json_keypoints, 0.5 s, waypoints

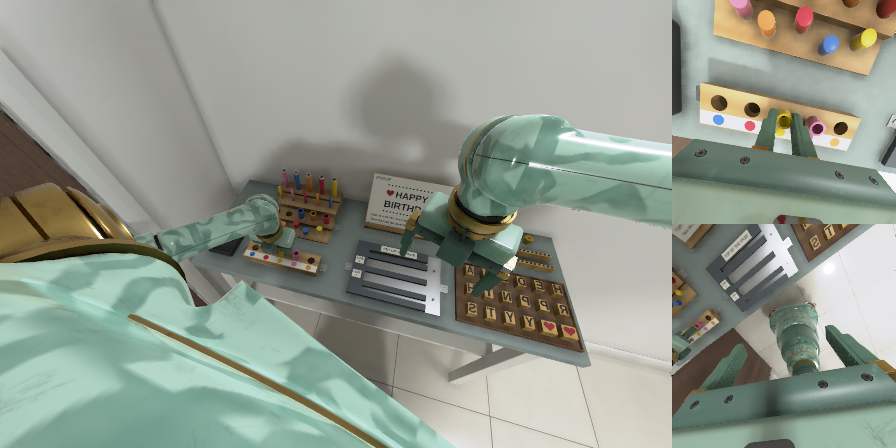R 346 24 1131, 0 0 -100, 0 -100 0, 110. L 325 412 849, 16 6 -98, 36 -93 0, 20. Base. Camera 90 42 1490, 50 36 -79, 59 -81 0
{"right": {"points": [345.9, 23.8, 1250.9, 346.1, 89.0, 1131.0, 346.2, -41.0, 1130.8]}, "left": {"points": [305.3, 403.8, 967.1, 332.2, 393.0, 848.9, 317.8, 430.1, 849.0]}, "base": [0.0, 0.0, 0.000]}

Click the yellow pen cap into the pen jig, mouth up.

{"right": {"points": [347.8, 25.4, 1250.1, 347.8, 90.5, 1130.1, 347.8, -39.5, 1130.1]}, "left": {"points": [304.0, 403.9, 957.3, 327.5, 402.3, 839.2, 320.4, 421.0, 839.3]}, "base": [0.0, 0.2, 0.000]}
